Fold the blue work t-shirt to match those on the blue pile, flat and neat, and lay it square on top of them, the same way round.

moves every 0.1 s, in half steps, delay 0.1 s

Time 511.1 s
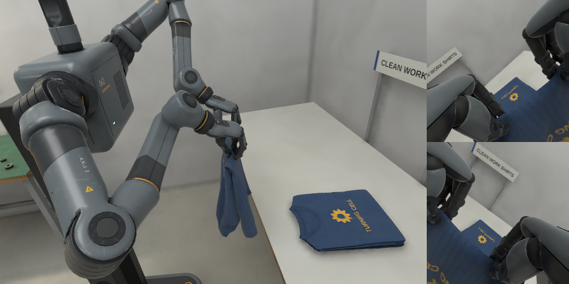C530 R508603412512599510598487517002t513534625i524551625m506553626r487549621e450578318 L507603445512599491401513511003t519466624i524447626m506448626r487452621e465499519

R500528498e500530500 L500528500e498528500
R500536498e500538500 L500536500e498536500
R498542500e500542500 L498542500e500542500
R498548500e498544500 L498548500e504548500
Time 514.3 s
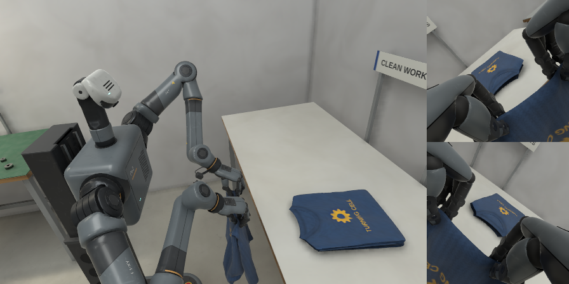C530 R508676412511599510598487517002t513534625i524551625m506553626r487549621e449649318 L507676445512599491401513511003t519466624i524447626m506448626r487452621e466571519

R498514500e504520500 L500514500e494516502
R498506500
hold
hold
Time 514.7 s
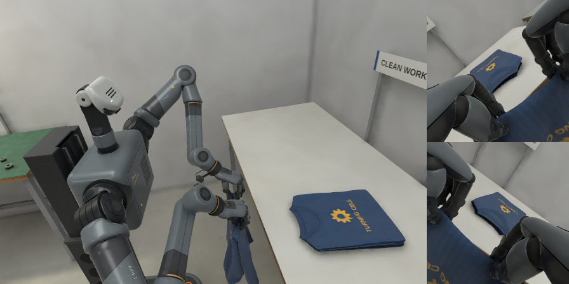C530 R508678412512599510598487517002t513534625i524551625m506553626r487549621e450654318 L507678445512599490401513511003t519466624i524447626m506448626r487452621e465574519

hold
hold
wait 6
R508502500e506492498 L506502502
R516502501e514484498 L514502502e502512510
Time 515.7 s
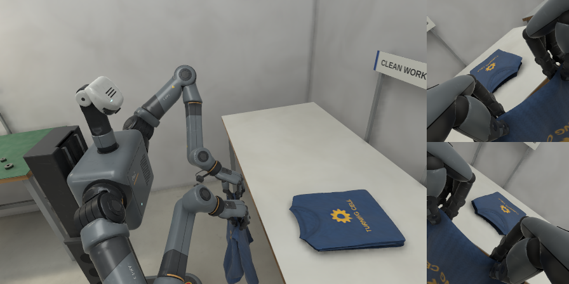C530 R508678412511599510598487517002t513534625i524551625m506553626r487549621e450654318 L507678445512599490401513511003t519466624i524447626m506448626r487452621e465574519

R522504501e514484498 L522504503e502518512
R524504501e514488500 L524504503e502518512
R526504501e514492504 L526504503e504520514
R528502501e514494506 L528504503e503524516
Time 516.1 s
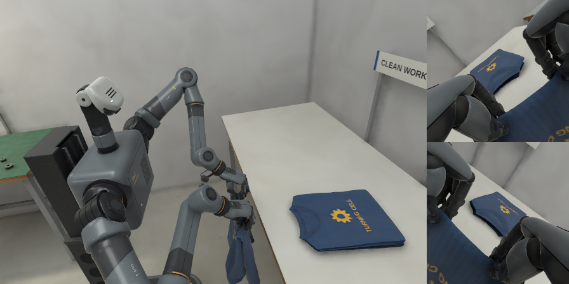C530 R513679412511599510598487517002t513534625i524551625m506553626r487549621e453651318 L512679445512599491401513511003t519466624i524447626m506448626r487452621e465578521

R530504503e514496506 L532504505e503526516
R532504503e514496508 L532504505e503528516
R532506501 L532504505e504528514
R532504501500500500500 L532504505e504528514
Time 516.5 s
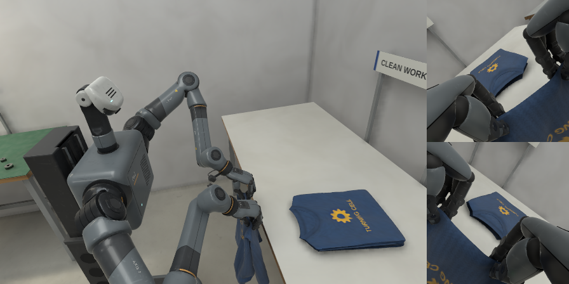C530 R520680413511599510598487517002t513534625i524551625m506553626r487549621e456650320 L519680446512599491401513511003t519466624i524447626m506448626r487452621e466583524

R530504501 L530504505500500500500e504530510
R530504503 L530504505e504528508
R528502503 L528502505
R526502501500500500500 L524502505
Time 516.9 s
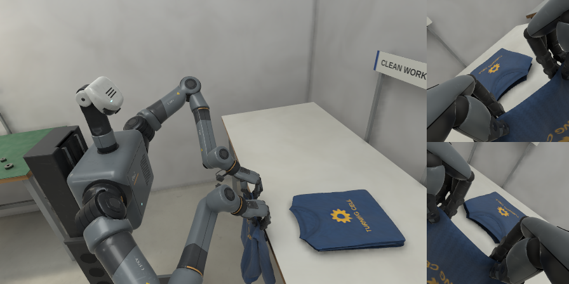C530 R527681413511599510598487517002t513534625i524551625m506553626r487549621e459649322 L526681447511599491401512511003t519466624i524447626m506448626r487452621e467589526

R520502501 L520502503
R516502501 L516502503
R510500498 L510502502
hold
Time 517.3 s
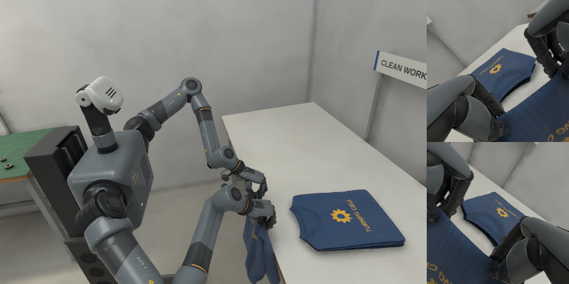C530 R531682414511599510598488517002t513534625i524551625m506553626r487549621e461650324 L530682448511599491401512511003t519466624i524446626m506448626r487452621e468590526

hold
hold
hold
hold
hold
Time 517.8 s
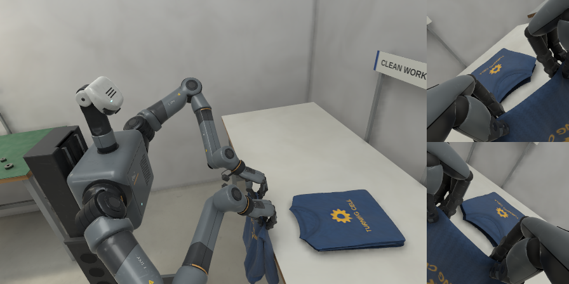C530 R531682413511599511598487517002t513534625i524551625m506553626r487549621e461650323 L530682448511599491401512511003t519466624i524446626m506448626r487452621e468590526

hold
R500500502 B502500499
B510500499
R500500500 B522500500
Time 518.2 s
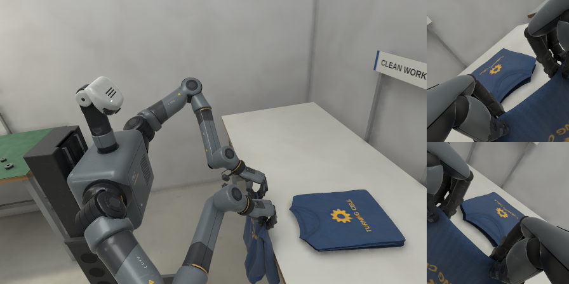C530 R532681414511599510598487517002t513534625i524551625m506553626r487549621e461650324 L531682448512599491401513511003t519466624i524446626m506448626r487452621e468590526

B534500501
B544500501
B552500501
B558500501
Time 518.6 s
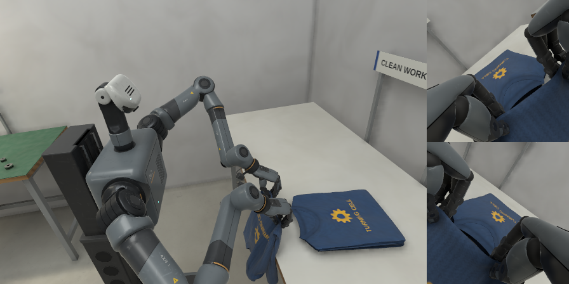C530 R548682414511599510598487517002t513534625i524551625m506553626r487549621e475650324 L547682448512599491401513511003t519466624i524446626m506448626r487452621e482590526

B561500501
B563500501
B562500501
B559500501
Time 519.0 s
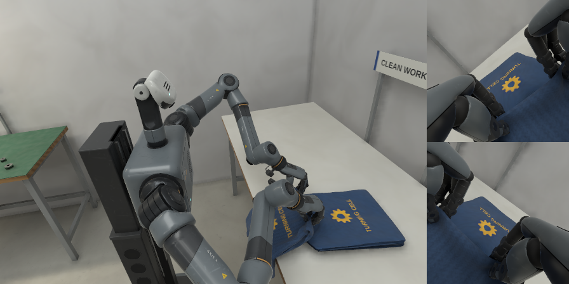C530 R575682415511599511598487517002t513534625i524551625m506553626r487549621e502650325 L574682449511599491401512510003t519466624i524446626m506448626r487452621e509590527

B553500501
B545500501
B536500501
B525500500
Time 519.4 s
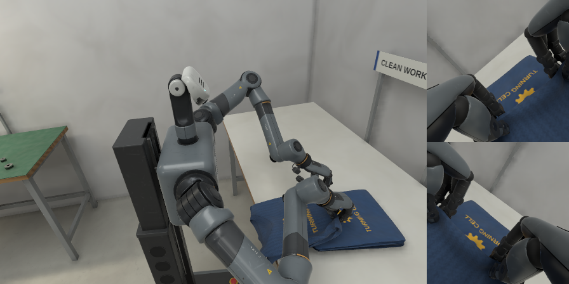C530 R598682416511599511598488518002t513534625i524551625m506553626r487549621e526650326 L597682450511599491401512510003t519466624i524446626m506448626r487452621e532590528

B512500500
hold
hold
hold
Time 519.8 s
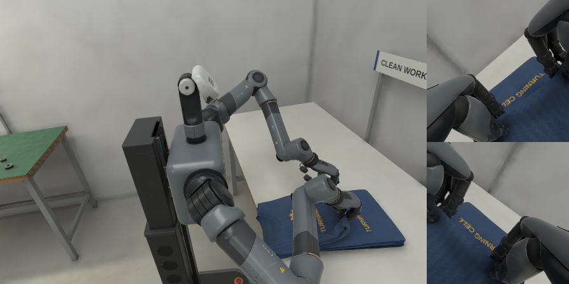C530 R603682417511599511598488518002t513534625i524551625m506553626r487549621e533650326 L601682451511599491401512510003t519466624i524446626m506448626r487452621e539590528

hold
hold
hold
hold
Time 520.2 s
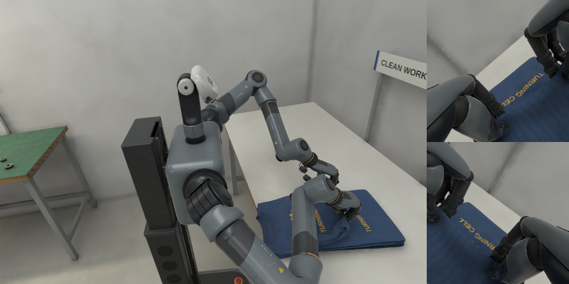C530 R603682416511599511598487518002t513534625i524551625m506553626r487549621e532650326 L601682451511599491401512510003t519466624i524446626m506448626r487452621e539590528

hold
hold
hold
hold
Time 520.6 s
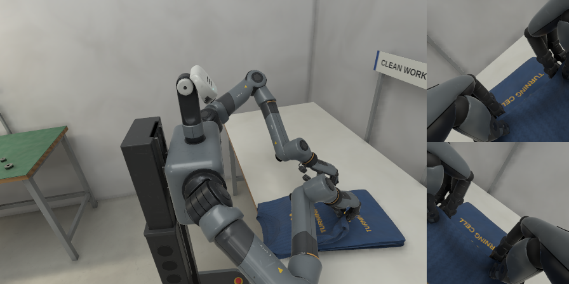C530 R602682416511599511598487518002t513534625i524551625m506553626r487549621e532650326 L601682451512599491401512510003t519466624i524446626m506448626r487452621e539590528

hold
hold
R506500500 L506500500
R514502501500500502500 L514500501500500502500
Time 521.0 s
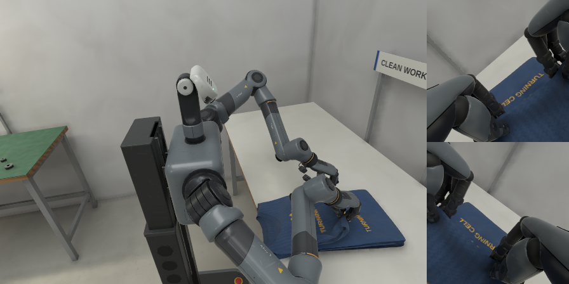C530 R602682416511599511598487518002t513534625i524551625m506553626r487549621e532650326 L601682451512599491401512510003t519466624i524446626m506448626r487452621e539590528

R518502501500500504500 L518502501500500504500
R520502499498500504500 L520502501500500504500
R520502499 L522502501500500504500
R522500501500500502500 L522502501
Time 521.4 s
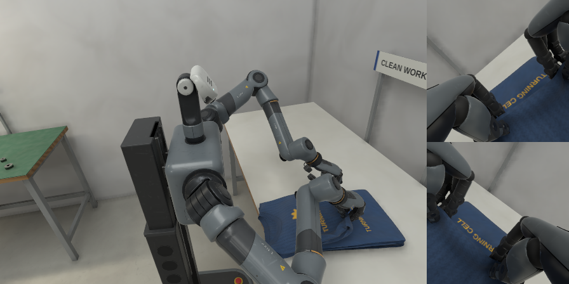C530 R606682416508599510598490518002t513534625i524551625m506553626r487549621e534649328 L605682451509599490401510510003t519466624i524446626m506448626r487452621e540590527

R524502501500500504500 L524502501502500504500
R526504499500500504500 L526504501
R528504499498500504500 L528504501502500504500
R530504501498500506500 L528504501500502506500e511492480
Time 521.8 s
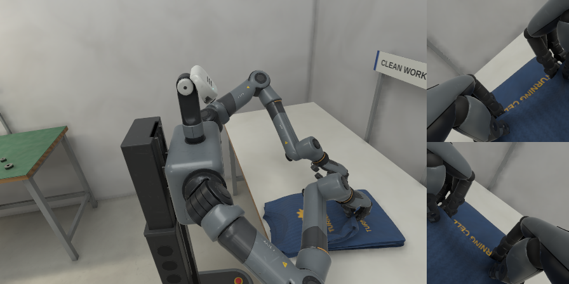C530 R612683417505599510598493518002t513534625i524551625m506553626r487549621e537649330 L611683451506599491401507510003t519466624i524446626m506448626r487452621e542590524

R530504501 L532502501500500504500e511492480
R530504501500500504500 L532504501502500504500e513496478
R530506499498500506500 L532506501502500504500e513498478
R532506501498500506500 L532506501500500504500e513498476
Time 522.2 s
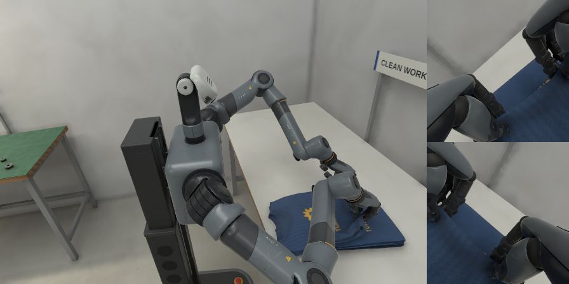C530 R618684417501600509598497518002t513534625i524551625m506553626r487549621e541648334 L617684451502600492401503511003t519466624i524447626m506448625r487452621e545589519

R532506501500500504500 L532504501500500506500e513498476
R534506501500500504500 L534504503502500506500e513506480
R536506501498500506500 L536506501502500506500e515514481
R536508501498500506500 L536508501500500506500
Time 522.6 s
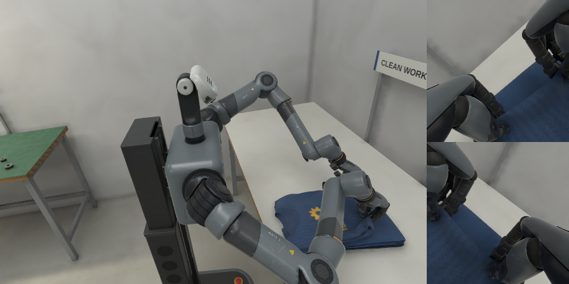C530 R625685417497600508598502518002t513534625i524551625m506553626r487549621e544646338 L624686451497600492401498511003t519466624i524447626m506448625r487452621e548589514

R536508501498500506500 L536510503500500506500
R536508499498502506500 L536510503502500506500
R534508501500502506500 L534508501502500506500
R532508501500500506500 L532508501502500506500
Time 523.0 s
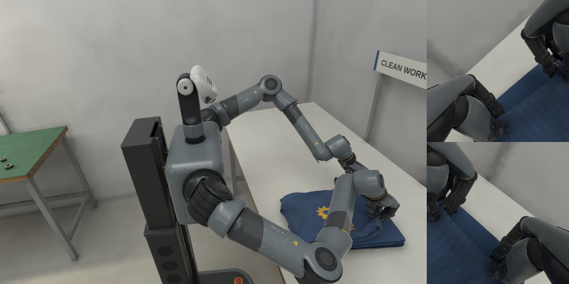C530 R633687417491599507598507517002t513534625i524551625m506553626r487549621e549644344 L632688451492599492401493511003t519466624i524447626m506448625r487452621e551591508

R528508499498500506500 L528508501502500506500
R524510501498500506500 L526508501502500504500
R522508501 L522508503502500504500
R520506501500500502500 L518508501500500504500
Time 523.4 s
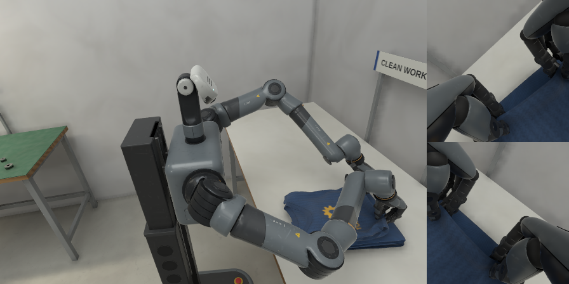C530 R639689418486599506598512517002t514534625i524551625m506553626r487549621e552643350 L638690451487599493401488511003t519466624i524447626m506448625r487452621e554594502

R516506501500500504500 L518506501500500504500
R514508501498500504500 L516506501
R512508498 L512508500502500502500
R512506500500500502500 L510508500502500504500
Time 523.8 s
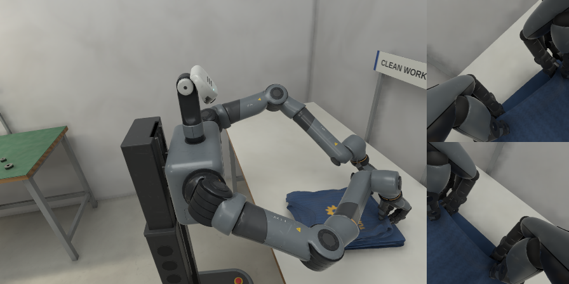C530 R642691418484598506597515517002t514534625i524551625m506553626r487549621e554642355 L642691452484599493402485511003t519466625i524447626m506448625r487452621e555599500

R510506498500500504500 L508506502
R508506498 L508504502500500502500
hold
L502502500
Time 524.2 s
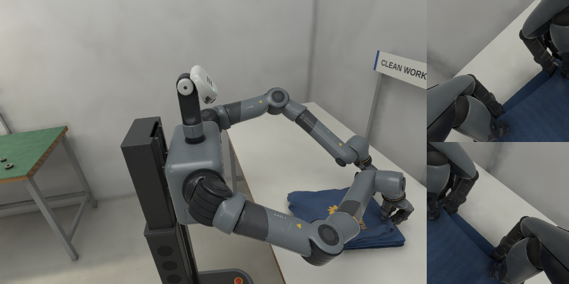C530 R644693418482598506597517517002t514534625i524551625m506553626r487549621e555641358 L643693452482598494402482511003t519466625i524447626m506448625r487452621e556602498

hold
hold
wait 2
R502500500m500492496 L502498502t500478492i499514495m500507497
R506498500t504515495i500497498m500500498r499506501 L504496500t499487495i500505498m500499498r499493501
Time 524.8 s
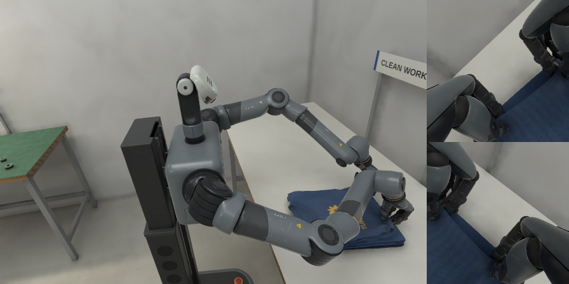C530 R644693418482598506597517517002t514534625i524551625m506553626r487549621e555641358 L643693452482598494402483511003t519466625i524447626m506448625r487452621e557602498

R506496500t503496499i501515502m500512500r498517501 L506498500t498505498i501488500m500485500r498480502
R506496500t503483499i502524500m500522499r497529501 L508498500t498517499i502477499m500481500r497470501
R506496500t502480499i502525500r498520500 L506496500t499520500i502479499m500479499r498480500
R506496502i502517498m500514499r499509498 L504496500i502485498r499492498e500494492
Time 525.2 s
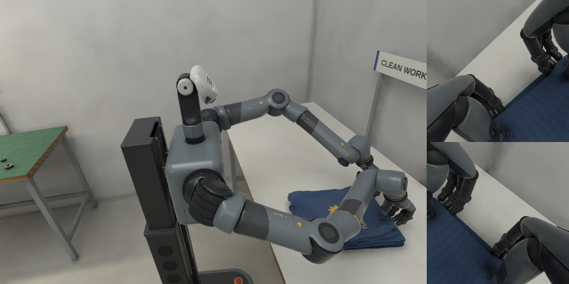C530 R646692417482598506597517517026t516525624i525566627m506569625r485571623e556641359 L645692452482598494402482511027t517475623i526431626m506432625r485428623e557603497

R504496502t500494500i501508498m500506499r500504498 L506496500t500506500i501494499r500497498e500498492
R504498500m500502500 L506496498i500499500m500498500
R506498500 L504500500
R506498502 L506498500r500499500
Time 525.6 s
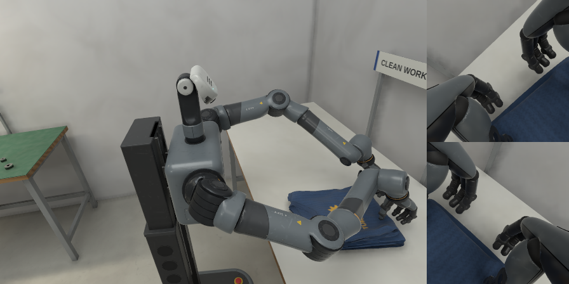C530 R647691417482598506597517517046t516515624i526578625m506578625r485577621e556640360 L646692452482598494402483511047t517485623i526422625m506422624r485423621e557603496

R506496500 L506496500
R506496500 L504496500
R504496500 L504498500
R504498500 L506498500
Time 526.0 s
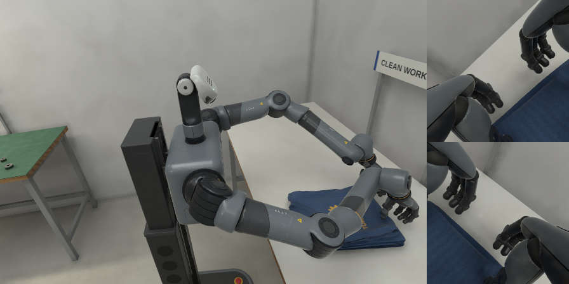C530 R648691418482598506597517517046t516515624i526578624m506578625r485578621e557639362 L647691452482598494402482511047t517485623i526422625m506422624r485422621e557604495

R506498500 L506496500
R506496500 L504496500
L502498500
hold
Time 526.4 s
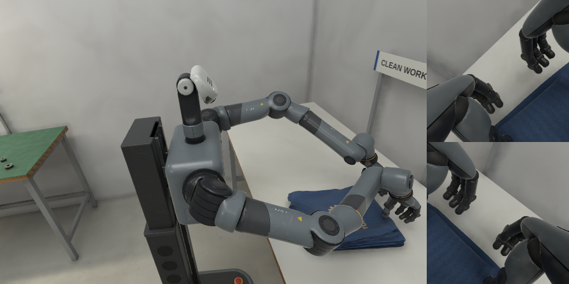C530 R649690418482598506597517517046t516515624i526578624m506578625r485578621e557639363 L648690452482598494402483511047t517485623i526422625m506422624r485422621e557605495

L500500500
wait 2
R500492500 L500492500
R500482500 L500482500500500498500
R500474500500500498500 L498474502
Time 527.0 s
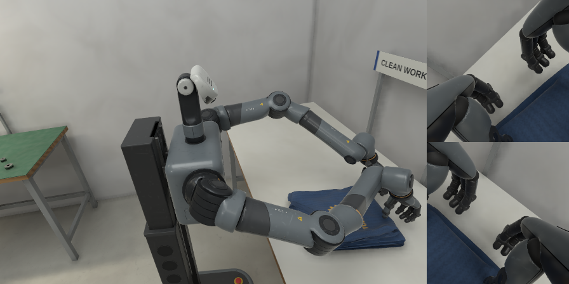C530 R649689418482598506597517517046t516515624i526578624m506578625r485578621e557638363 L648689452482598494402483511047t517485623i526422625m506422624r485422621e557605495

R498472498e502486488 L498472502500500498500
R498472498500500498500 L498472500
R498472496500500498500 L498472502500500498500
R498472498500500498500 L500470502
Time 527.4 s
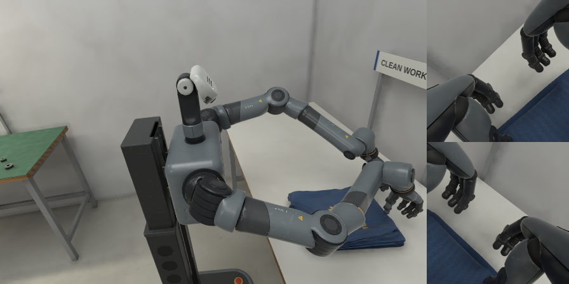C530 R649683417483598506597515517046t516515624i526578624m506578625r485578621e558636361 L648684452483598494402484511046t517485623i526422625m506422624r485422621e557601496

R498470498500500498500 L498470504498500498500
R496472496500500496500 L496474504498500496500e492474510
R492474494500500496500 L494472506500498496500
R482474487500502494500 L482472509502498494500
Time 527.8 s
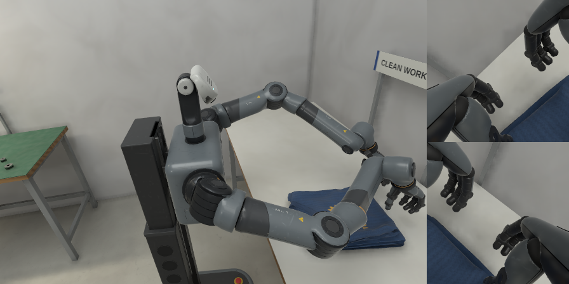C530 R649677417486599506598513517046t516515624i526578624m506578625r485578621e558634358 L648677453486599493401487511046t517485623i526422625m506422624r485422621e555596499

R473474481500502492500 L471474517502498492500
R459476474500502492500 L457474522500498492500
R447476468500502494500 L445476528500498492500
R439478464500502494500 L435478534500498492500e456464564
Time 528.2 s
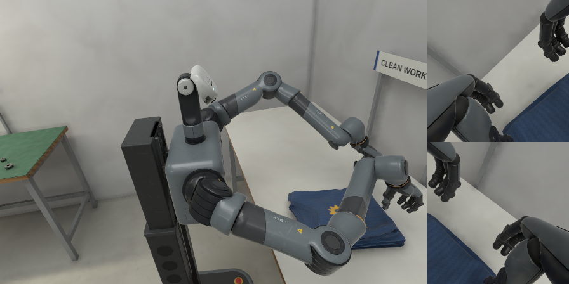C530 R642671412492600506599507516046t516515624i526578624m506578625r485578621e554636348 L641672457492600494401493509046t517485623i526422625m506422624r485422621e550587505

R435480460500502492500e459500426 L433480536500500494500e451478572
R437484460500502492500 L435482536500500494500
R439486460500500494500 L435486536500498494500
R441488460498500496500 L439490534500498494500e450506566
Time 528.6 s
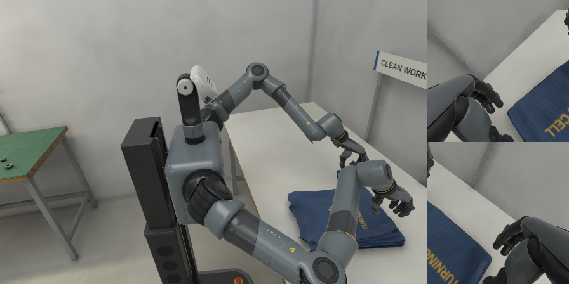C530 R628667403499600506599500514046t516515624i526578624m506578625r485578621e545636332 L626667465499600494400499508046t517485623i526422625m506422624r485422621e540580520

R443490460498500498500 L443490534502500496500e452512560
R447492462498500498500 L445490536504500498500
R447492460498500498500 L445492536502500498500
R448492458498500498500 L445494536502500498500
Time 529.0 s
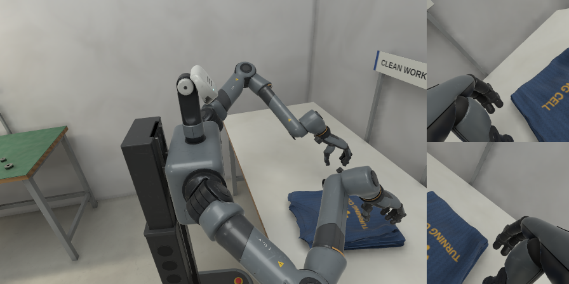C530 R616665395503600505599497514046t516515624i526578624m506578625r485578621e535635321 L614665472503600496400503507046t517485623i526422625m506422624r485422621e529581533

R449492460498500498500 L447494536502500498500e444518546
R451494462498500498500 L449494534502500498500e444518540
R453496464498500498500 L451496534502500498500e443516534
R457498464 L455496530502500498500
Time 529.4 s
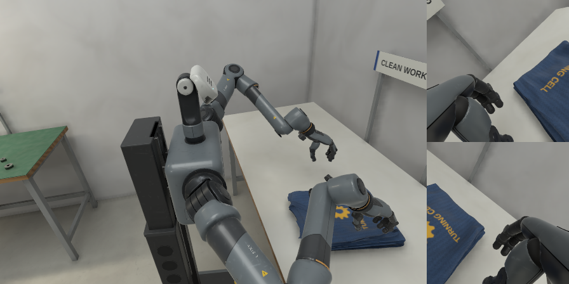C530 R605663386505600503599494514046t516515624i526578624m506578625r485578621e523631311 L602664480505600497400505507046t517485623i526422625m506422624r485422621e516584543

R461498467498500498500 L457498528502500498500
R465498471 L463500525
R469500475 L467500523502500500500
R483500485 L481500513
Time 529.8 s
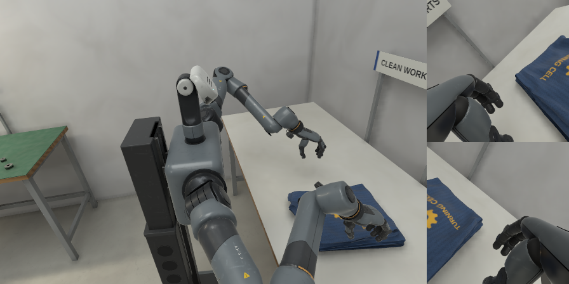C530 R597663379507600502599493514046t516515624i526578624m506578625r485578621e512624305 L593663486507600499400507507046t517485623i526422625m506422624r485422621e504588549

hold
L502502500500500500500
hold
hold
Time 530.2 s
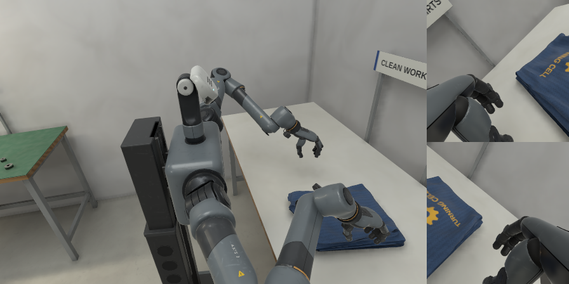C530 R595663378507600502599493514046t516515624i526578624m506578625r485578621e509621304 L592663488507600499401507507046t517485623i526422625m506422624r485422621e501589550

hold
hold
hold
hold
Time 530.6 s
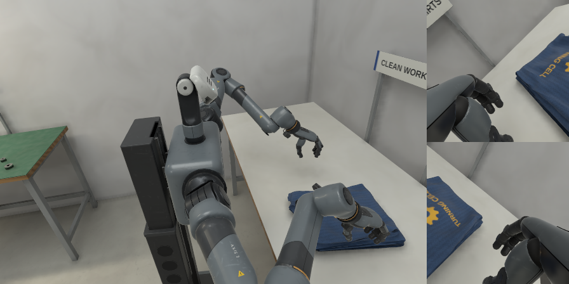C530 R595663378507600502599493514046t516515624i526578624m506578625r485578621e509621304 L592663488507600499401507507046t517485623i526422625m506422624r485422621e501589550

hold
hold
hold
hold
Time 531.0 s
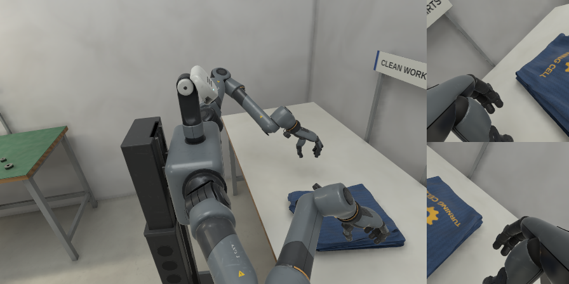C530 R595663378507600502599493514046t516515624i526578624m506578625r485578621e509621304 L592663488507600499401507507046t517485623i526422625m506422624r485422621e501589550

hold
hold
hold
hold
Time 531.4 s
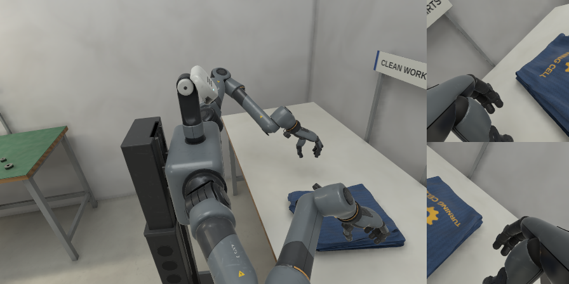C530 R595663378507600502599493514046t516515624i526578624m506578625r485578621e509621304 L592663488507600499401507507046t517485623i526422625m506422624r485422621e501589550

done
